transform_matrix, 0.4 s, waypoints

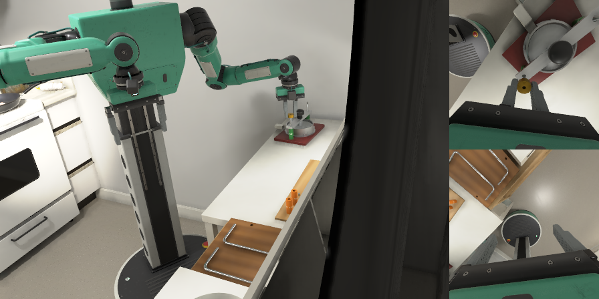R 485 -125 370, 0 0 -100, 0 -100 0, 110. L 150 589 131, -1 0 -100, 43 90 -1, 25. Base. Camera 1375 -326 724, -81 39 -43, 48 87 -11
right matrix: 1.000 0.000 -0.002 0.485 0.000 -1.000 -0.001 -0.125 -0.002 0.001 -1.000 0.370; gripper: 0.110
left matrix: -0.904 0.427 -0.010 0.150 0.427 0.904 -0.001 0.589 0.009 -0.005 -1.000 0.131; gripper: 0.025
base: 0.000 0.000 0.000

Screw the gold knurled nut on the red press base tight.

right matrix: 1.000 0.000 -0.002 0.485 0.000 -1.000 0.000 -0.126 -0.002 0.000 -1.000 0.370
left matrix: -0.728 0.686 -0.011 0.150 0.686 0.728 0.002 0.589 0.009 -0.006 -1.000 0.131; gripper: 0.000
